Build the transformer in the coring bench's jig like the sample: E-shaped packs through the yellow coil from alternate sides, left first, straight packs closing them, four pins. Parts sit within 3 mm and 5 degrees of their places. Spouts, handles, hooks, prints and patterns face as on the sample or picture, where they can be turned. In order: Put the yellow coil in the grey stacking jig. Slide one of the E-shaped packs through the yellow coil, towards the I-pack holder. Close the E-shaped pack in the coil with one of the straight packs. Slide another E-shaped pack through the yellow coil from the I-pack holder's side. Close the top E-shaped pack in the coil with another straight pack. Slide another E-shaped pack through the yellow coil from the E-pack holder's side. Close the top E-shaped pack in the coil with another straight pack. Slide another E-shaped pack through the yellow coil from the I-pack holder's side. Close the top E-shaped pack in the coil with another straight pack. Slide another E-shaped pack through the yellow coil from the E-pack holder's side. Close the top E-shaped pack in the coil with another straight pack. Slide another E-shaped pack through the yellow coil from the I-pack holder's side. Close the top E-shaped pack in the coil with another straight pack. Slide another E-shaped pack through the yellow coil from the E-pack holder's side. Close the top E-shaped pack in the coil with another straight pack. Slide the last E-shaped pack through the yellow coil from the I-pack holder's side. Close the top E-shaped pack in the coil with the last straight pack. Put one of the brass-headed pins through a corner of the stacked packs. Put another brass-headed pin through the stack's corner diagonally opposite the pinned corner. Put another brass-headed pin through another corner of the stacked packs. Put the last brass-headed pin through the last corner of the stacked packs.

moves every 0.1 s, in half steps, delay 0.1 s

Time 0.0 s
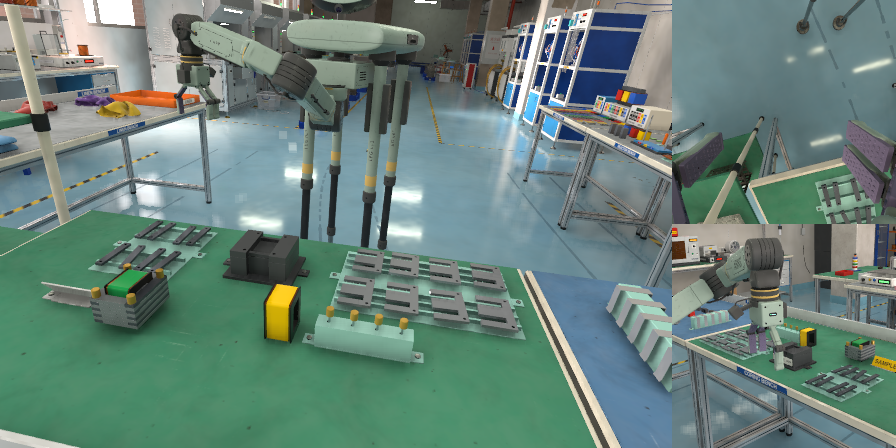C525 R399559560500600500589500453120e477523522

hold
B503501502
B512503507
B524506515
B536510522
B546513529
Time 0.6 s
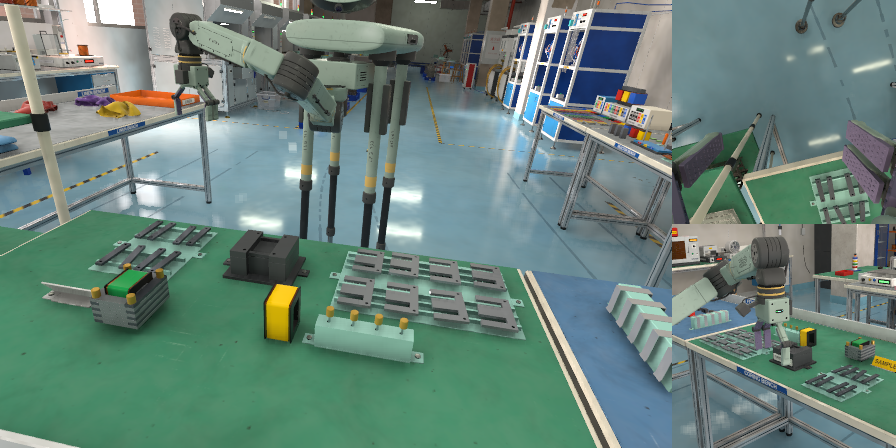C525 R400559547500600500590500457120e480522512

B555516534
B561517538
B564518539
B564519540
B562519539
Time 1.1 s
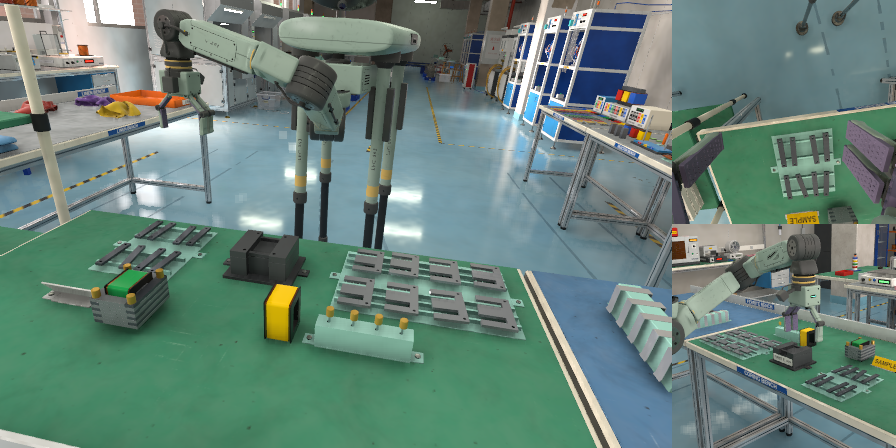C525 R410559499500600500595500469120e493523475

B558517536
B553515533
B544512528
B534510522
B523506515
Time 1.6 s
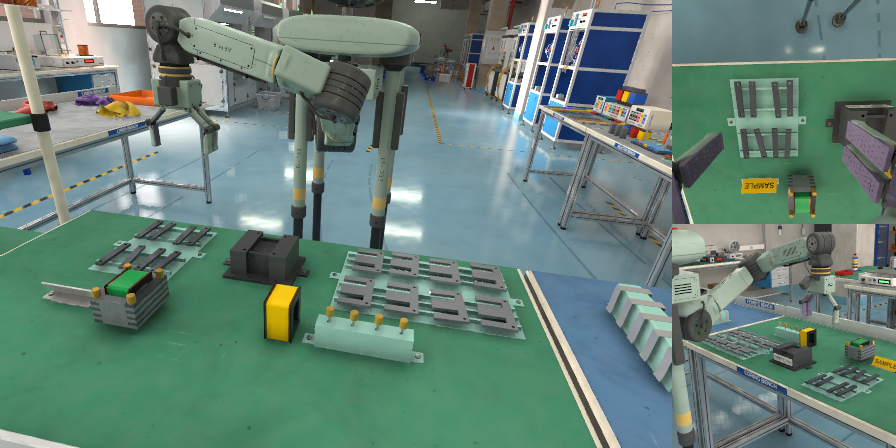C525 R423559461500600500598500480120e509523446

B511503507
hold
hold
hold
hold
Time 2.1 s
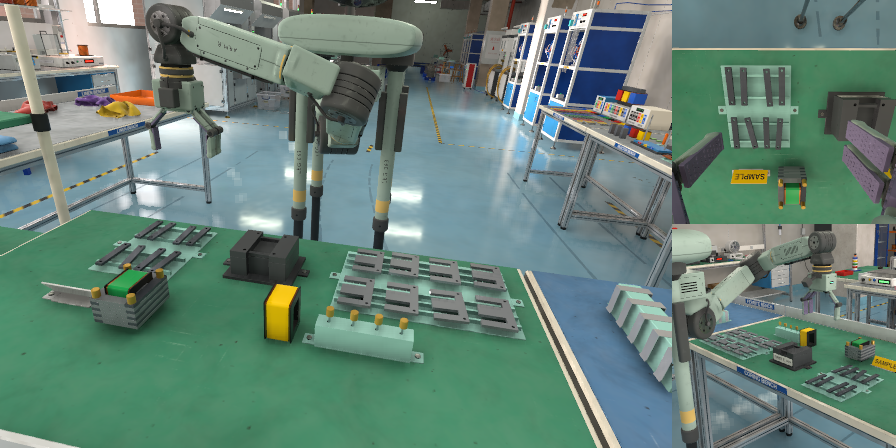C525 R425559457500600500598500481120e511523444

hold
hold
R507502493500500500460
R518506480500500500460
R534510461500500500460
R549514445500500500460
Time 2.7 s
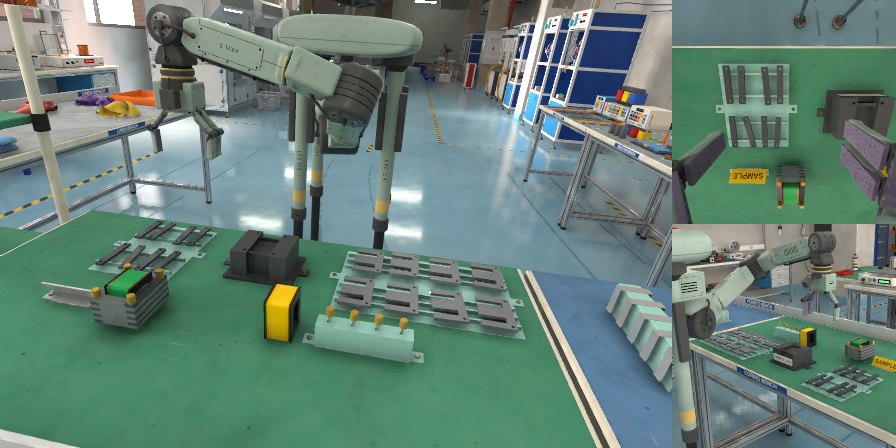C525 R427560454500600500598500481110e514524443

R560518433500500500460
R565522426500500500463
R567522422e570510512
R571522420e568494520
R572520419499498498500e563500519
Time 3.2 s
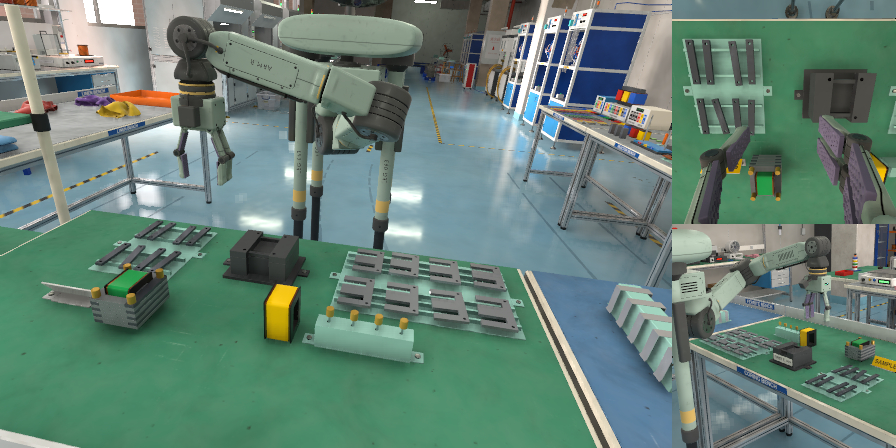C525 R443565436500600500598501481065e532528445

R571522420
R567522422
R569522421e543506516
R572522422e542494521
R571522420e534498517
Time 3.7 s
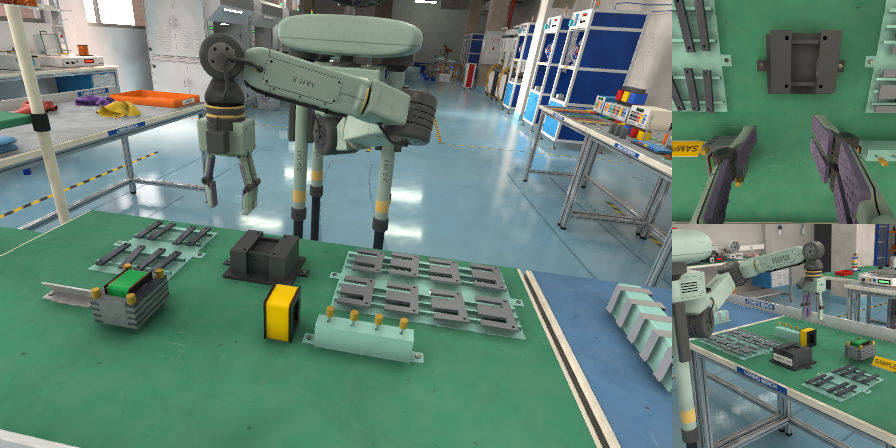C525 R464571413500600500598500482060e544531448

R569520421
R571522420500498500500
R570528423
R564534428
R548546444
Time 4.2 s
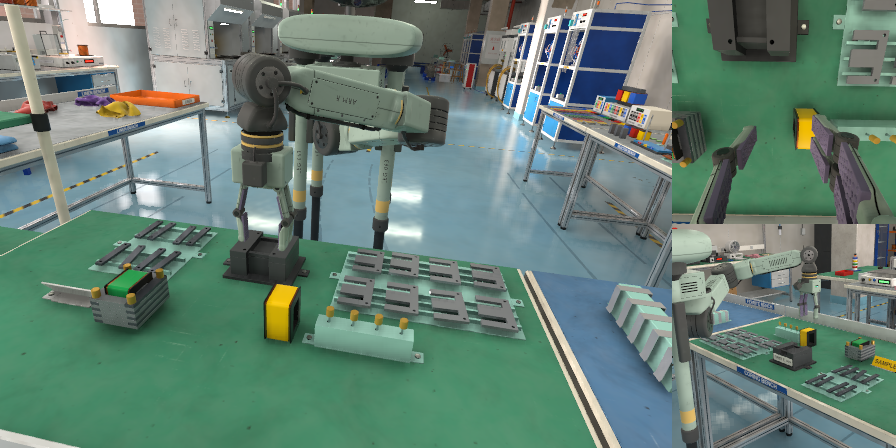C525 R480577395500600501599500483060e549536449

R534554458
R518546480
R507532493
R500518500
hold
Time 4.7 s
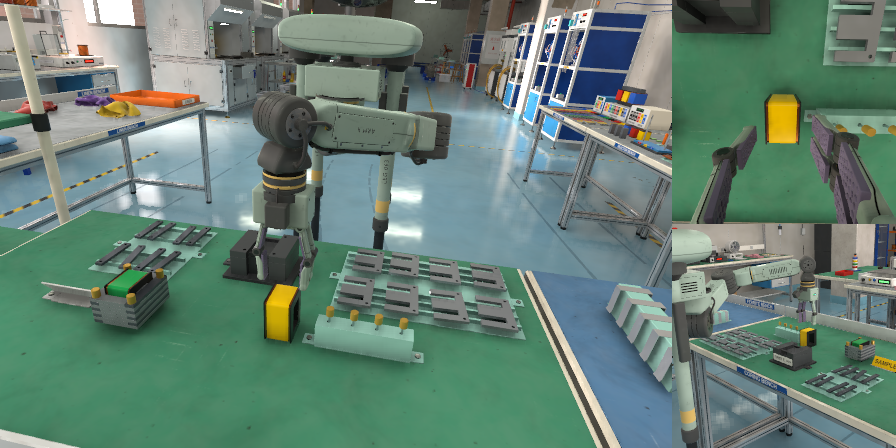C525 R486587387500600501599500483060e550541449

hold
hold
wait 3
R498500501
hold
hold
